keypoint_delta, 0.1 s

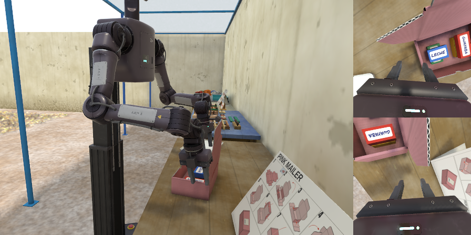R 94 384 754, 21 97 8, 87 -15 -46, 45. L 171 374 1128, 17 98 -8, -67 5 -74, 56. Base. Camera 520, 0 19 98, 100 -2 0

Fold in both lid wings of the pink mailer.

R520469508494503485501501501 L518492526497500509503498483 B500500500
